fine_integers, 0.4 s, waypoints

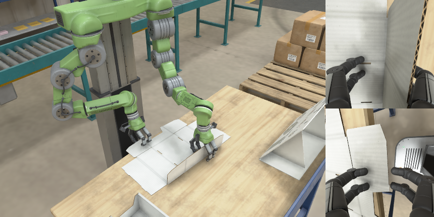R 216 -85 813, 34 0 -94, -94 -1 -34, 46, tips 18 -31 131, 18 31 131, -18 31 131, -18 -31 131. L 502 70 838, 4 0 -100, 100 1 4, 70, tips 18 43 145, 18 -43 145, -18 -43 145, -18 43 145. Base. Camera 1193 -727 1839, -64 52 -57, 66 75 -5
21643,-8536,81327,-20404,20245,-3510,4586,1843,-3107,13111,1842,3079,13060,-1842,3074,13074,-1842,-3080,13075,50226,6971,83778,21957,22079,417,6994,1843,4312,14523,1842,-4281,14503,-1842,-4267,14506,-1842,4279,14529,0,0,0

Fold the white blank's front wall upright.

23504,-8488,82786,-20541,20347,-3390,4608,1843,-3101,13113,1842,3087,13051,-1842,3071,13065,-1842,-3091,13010,49674,6987,82429,21854,22057,588,7775,1843,4337,14536,1842,-5002,14634,-1842,-5102,14642,-1842,4229,14528,-17,13,0
